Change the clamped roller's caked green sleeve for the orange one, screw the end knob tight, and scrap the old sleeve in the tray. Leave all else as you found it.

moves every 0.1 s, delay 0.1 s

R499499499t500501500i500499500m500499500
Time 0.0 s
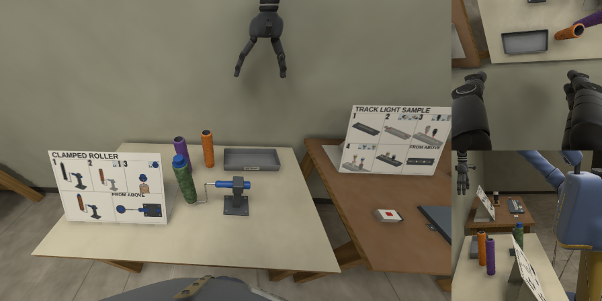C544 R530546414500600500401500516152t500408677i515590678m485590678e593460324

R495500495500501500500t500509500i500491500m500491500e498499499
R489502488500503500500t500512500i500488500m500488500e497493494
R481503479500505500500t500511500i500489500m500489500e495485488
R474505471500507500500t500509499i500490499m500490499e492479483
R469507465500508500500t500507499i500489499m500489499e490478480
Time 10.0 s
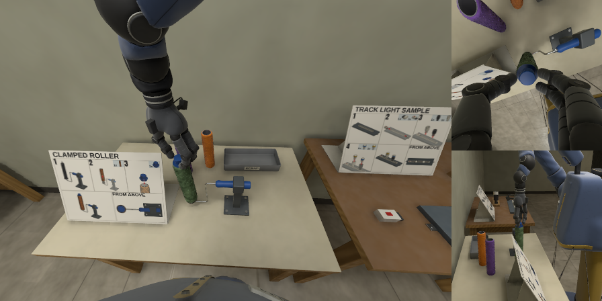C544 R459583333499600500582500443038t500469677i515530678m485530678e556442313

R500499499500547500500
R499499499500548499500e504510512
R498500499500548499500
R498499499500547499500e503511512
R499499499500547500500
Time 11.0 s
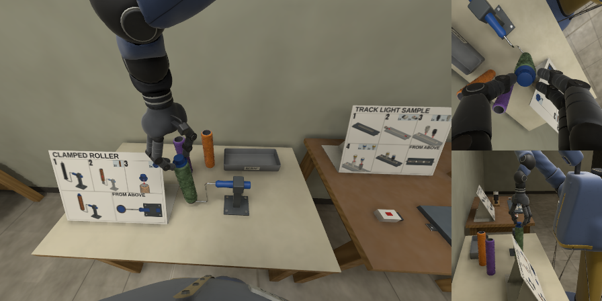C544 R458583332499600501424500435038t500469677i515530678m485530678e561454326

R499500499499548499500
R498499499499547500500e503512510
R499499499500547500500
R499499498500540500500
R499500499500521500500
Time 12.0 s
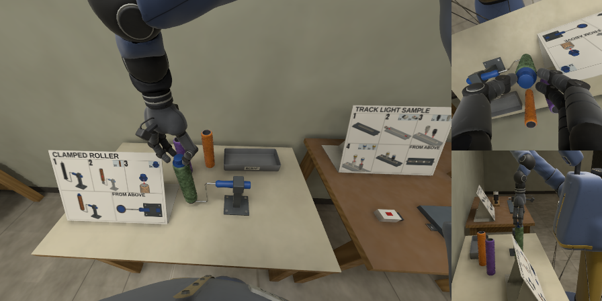C544 R459583332500600500408500539035t500471677i515528678m485528678e563462333

R499499499500495500500t500502499i500499499m500498499
R498499500500486500500t500509495i500496497m500496497
R497499500500476500500t500519491i500491495m500488494
R498499500501465500500t500525488i500485494m500484493e498492492
R497498500501456500500t500525488i500487495m500485494
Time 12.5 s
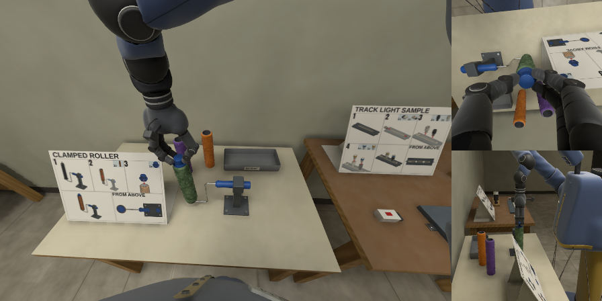C544 R459583332500600500401500512020t500476676i515516675m485520677e563460332

R497497500500452500500t500528488i500488496m500482493e498489490
R496496500500451500500
R496496500501452500500e498488489
R495496499500452501500e498487488
R495496499500451501500
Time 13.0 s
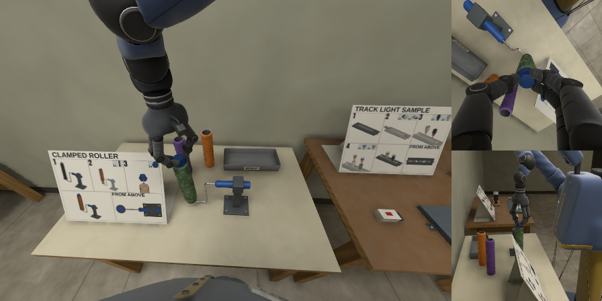C544 R459583332500600500429500430018t500476676i515514675m485520677e561454326

R495496499501451501500
R494496498501451500500e496489488
R494496498500452500500e495488487
R494496497500452501500e496488488
R494496497500451501500e496489488
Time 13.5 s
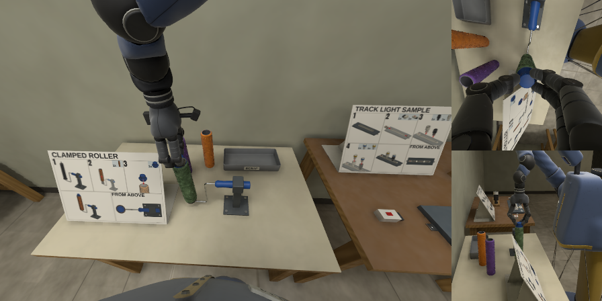C544 R459583333500600500512500401018t500476676i515515675m485520677e558448319

R494496496500451501500e495490488
R494496495500451501500e496490488
R495496495500451501500e495490488
R495496495500451501500e495490488
R496496494500451501500e495491488
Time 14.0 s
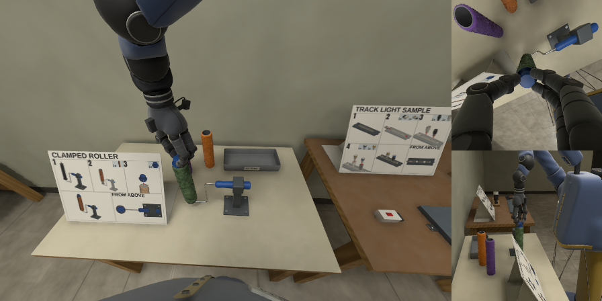C544 R459583333500600500586500450018t500477676i515516675m485521677e555442312

R496496494500451500500e494491487
R497497494500451500500e494491487
R498497494500452501500e494491487
R499497494499452501500e494491487
R499497495499451500500e493491487
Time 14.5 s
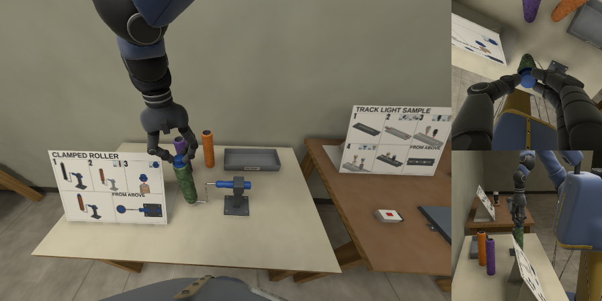C544 R459583333500600500592500538018t500479676i515517676m485522677e551436304

R500497496499451500500e493492487
R500497496500452501500e494492486
R500497497500452501500e493492486
R500497498499452500500
R500497498499465500500
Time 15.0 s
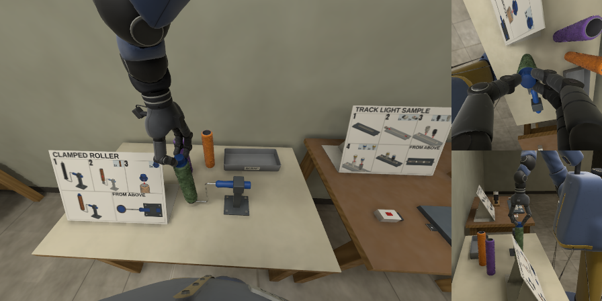C544 R459583333500600500525500597018t500479676i515517676m485523677e545431297

R500497499499484500500
hold
hold
R499498499500501500500t500517492i500490496m500485495
R499500499500502500500t500505498i500497499m500495499
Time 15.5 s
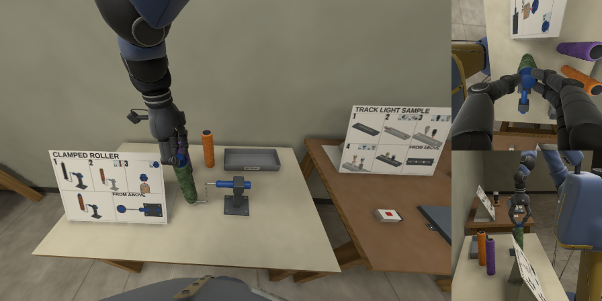C544 R459583333500600500502500600018t500479676i515517676m485522677e544430294

R499500499500502500500t500499500i500501500m500501500
R499500499499505500500t500498500i500503500m500502500
R499500498499513500500t500498500i500504500m500504500
R500500499500523500500t500496500i500506501m500504500e505504507
R500500499500535500500t500494500i500509502m500506500
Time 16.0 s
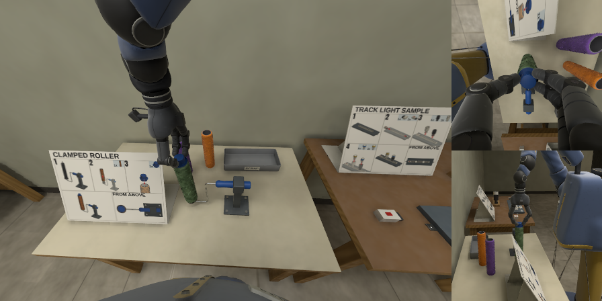C544 R459583333500600500524500597026t500475676i515521676m485527678e545431297

R499499499500544500500t500494500i500510502m500504500
R499499499500547500500i500506501m500501500e509509515
R499499499500547499500i500503501
R498499498500547499500
R499499499500548500500e510510515
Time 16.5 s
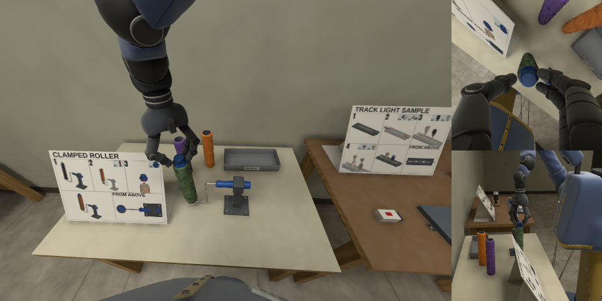C544 R459583332500600499586500552038t500469676i515529678m485530678e549435303

R499499500500548500500
R499499499500547500500
R499500499500547500500e507511514
R499499499500547499500
R498499499500548499500
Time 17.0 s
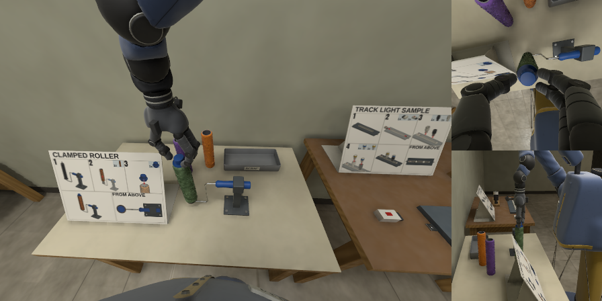C544 R459583333499600500593501463038t500469676i515530678m485529678e555440311

R498499499500548500500e506511513
R499500499500547500500
R499499498500547499500
R499499499500548499500e504511512
R498499499500548500500
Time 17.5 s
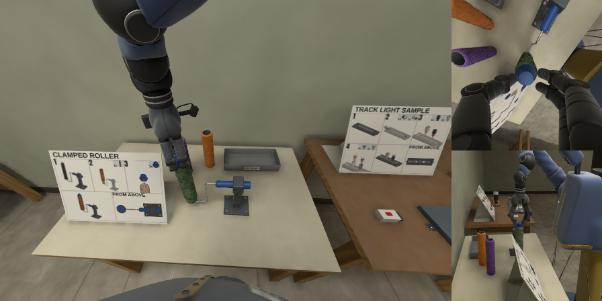C544 R459583332499600500527500404038t500469676i515530678m485529678e558446318

R499500499500547500500e504511511
R499500499500547499500
R499499499500548499500e502511511
R499499499500548500500
R499499499500547500500e504511511
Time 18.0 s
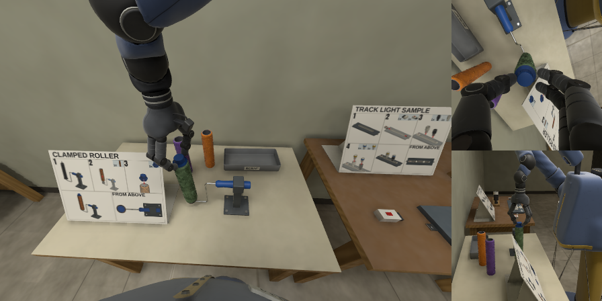C544 R459583333500600500439500420038t500469676i515530678m485529678e561452324

R499500499500547500500
R498499499500547500500e502511511
R498499499500548500500
R499500499500548500500e502512510
R499500499499547500500
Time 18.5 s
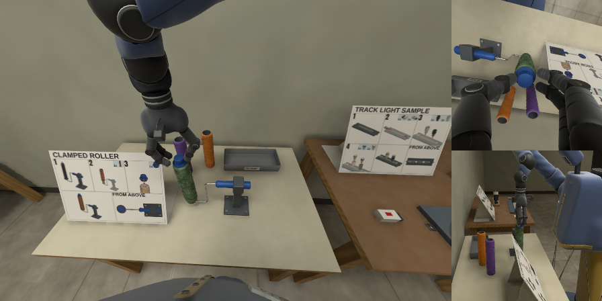C544 R458583332500600501400500500038t500469676i515530678m485529678e562458330

R499499499499535500500
R499499499500515499500
hold
hold
Ri500499500
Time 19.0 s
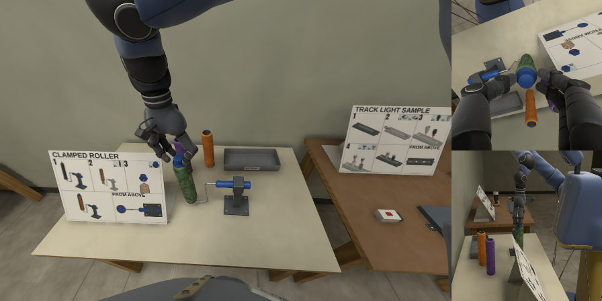C544 R459583332501600500408500540038t500469676i515530678m485529678e563462333

R499499500500499500500t500508500i500491500m500492500
Rt500511500i500488500m500489500
R499500499500497500500t500511500i500488500m500489500
R498500499500494500500t500501499i500500499m500501500e501498498
R497500499500487500500t500509495i500497497m500497497
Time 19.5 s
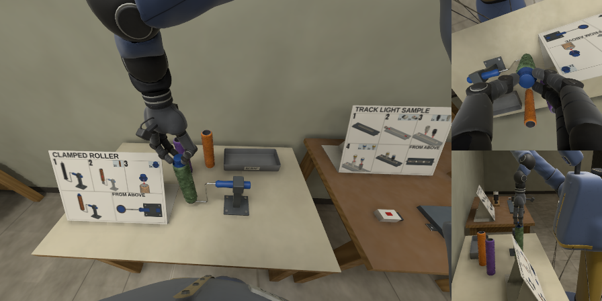C544 R459583332501600500407500536022t500475677i515518678m485521678e563462333

R497500499500477500500t500519491i500490494m500489494
R498499500500465500500t500525488i500484493m500483493e500492494
R498498501501456501500i500488495m500485494
R497497500501452501500t500526489i500490496m500483494e499488490
R496496501500452500500
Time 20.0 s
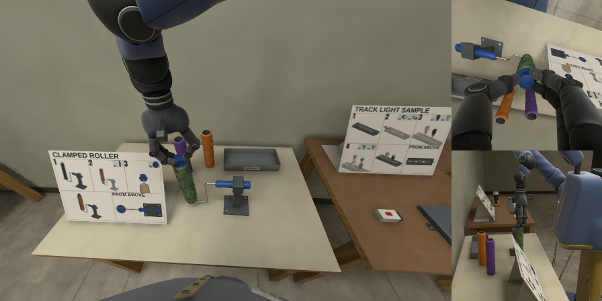C544 R459583332500600500403500478018t500476675i515513674m485520676e562458330

R495496501500451500500e497488489
R495496500500451501500i500490497e498488488
R494496500501451501500i500489496e498488488
R494496499501452501500e497489489
R493496499500451501500e497489488
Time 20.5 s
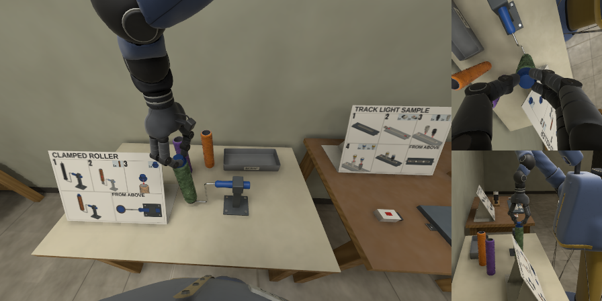C544 R459583332500600500459500409018t500476675i515513675m485520676e560452324

R493496498500451500500
R493496497501451501500
R493497497500451501500e497490489
R493496496500451501500e495489487
R493496495500451501500e495489488
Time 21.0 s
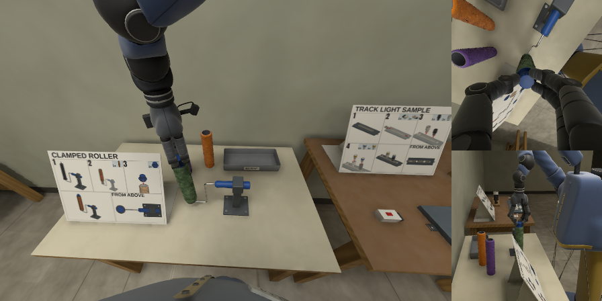C544 R459583333500600500547500412018t500477675i515513675m485520677e557445317

R493497495500451501500e495490488
R494497494500451501500e494490488
R495497493500451501500e495491488
R495497493500451501500e495491488
R496497493500451501500e494491487
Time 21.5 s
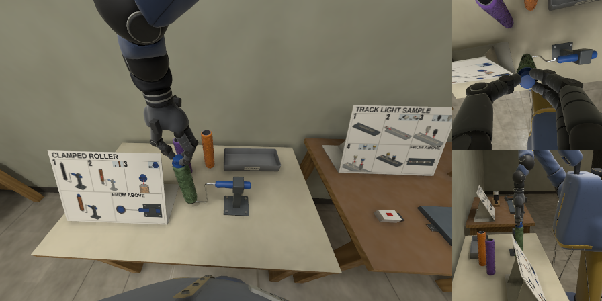C544 R459583333500600500599500484017t500478675i515515675m485521677e554439309

R497497493500451500500e494491487
R498497493499451500500e494492488
R499497494499451500500e494492487
R500497494499451501500t500524489i500485494m500479492e494491487
R500497495499451501500e494491487
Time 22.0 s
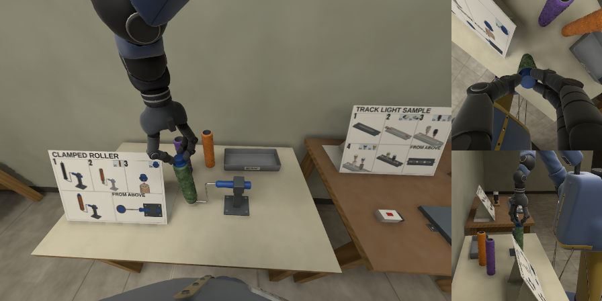C544 R458582333501600500572499569017t500479675i515516676m485523677e549434301

R500498496499452500500e493492487
R501497497500452500500e492493486
R501497498500464500500
R500498499499484500500
R500498499
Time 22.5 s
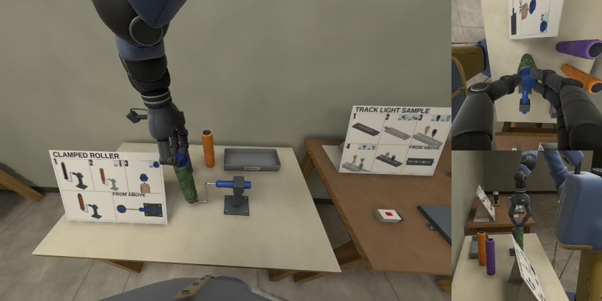C544 R459582333501600501503499600017t500479675i515516675m485523677e544430294

hold
Rt500523490i500486495m500480493
R500498499500501500500t500511496i500493498m500490497
R499500499t500499500i500500501m500500501
R499501499500502500500t500499500i500502500m500502500
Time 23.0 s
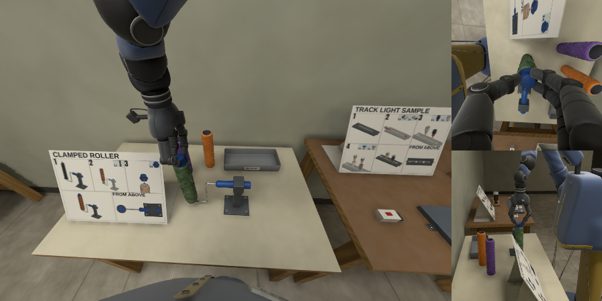C544 R458582333500600500503500600018t500479676i515516676m485523677e544430294

R499501499500503500500t500498500i500503500m500503500
R500501498499509500500t500497500i500504500m500504500
R500500499499519500500t500494500i500510501m500506500e505504507
R500500499500530500500t500494500i500512501m500506500
R499499499500541500500i500512502m500503500
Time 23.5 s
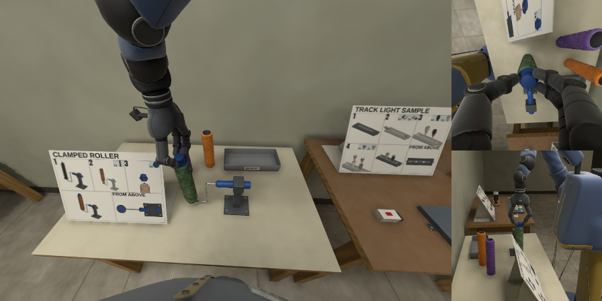C544 R458583333500600499525501597030t500473676i515523676m485529678e545431296

R499499499500546500500i500505501m500499500e510509516
R499499499500547499500t500499501i500501501m500498500
R499499499500548499500
R498499499500548500500e509510515
R499499499500548500500
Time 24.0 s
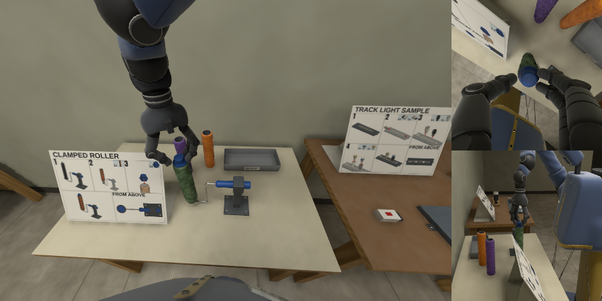C544 R458583333500600499594501533037t500469677i515530678m485529678e551437306

R499499498500547500500
R499500499500547499500e507511514
R499499500500548499500
R498499499500548499500e506510513
R498499499500547500500
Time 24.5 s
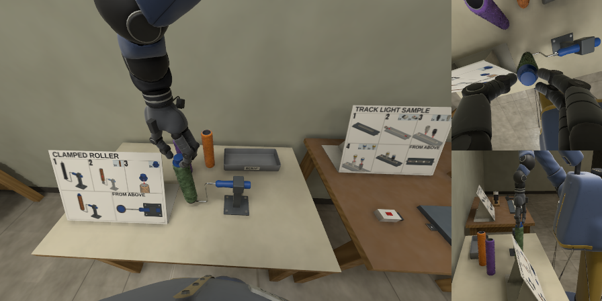C544 R458582333499600499588500452037t500469677i515530678m485529678e555441312

R499500499500547500500e506510513
R499500499500547499500
R499499499500547499500
R499499499500548500500e505512512
R499499499500548500500
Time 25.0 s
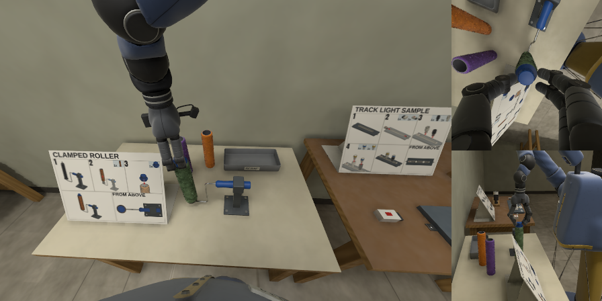C544 R458583333499600500516500401037t500469677i515530678m485529678e559447319

R499500498500547499500
R498499499500547499500e502511511
R498499499500548500500
R499499499500548500500e503511510
R499500499500548500500
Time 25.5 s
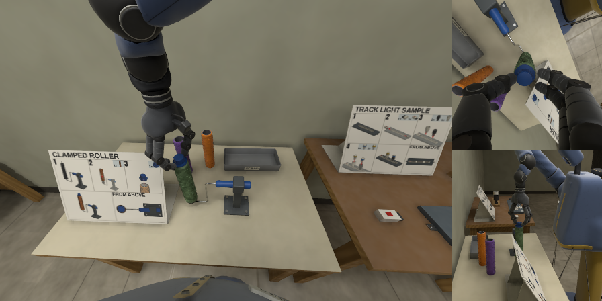C544 R458582332499600500431500428038t500469677i515530678m485529678e561453325

R498500499500547500500e502511511
R499499499500547499500
R499499499499548499500e502512510
R498499499500548500500
R499499499500541500500
